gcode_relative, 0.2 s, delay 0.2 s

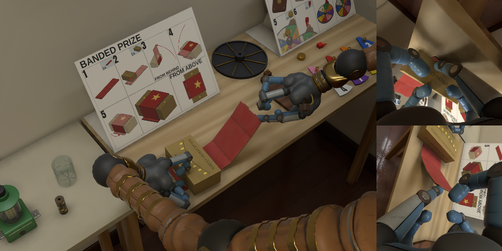R 606 -199 135, 56 55 -63, 81 -54 25, 16, tips 0 -1 179, 34 0 132, 0 35 132, -34 0 132. L 691 64 15, -20 -65 -73, 22 70 -68, 14, tips 0 -1 177, 34 0 132, 0 -35 132, -34 0 132. Camera 136 650 1157, 44 -50 -74, -76 -65 -2

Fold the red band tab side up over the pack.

T1 G91 G1 X12.3 Y39.9 Z16.7 A-1.8 B0.6 C0.1 S18.5
T2 G91 G1 X0.0 Y-0.2 Z0.0 A0.0 B0.0 C0.0 S37.9
T2 M100 (thumb) 0.0 2.6 0.2
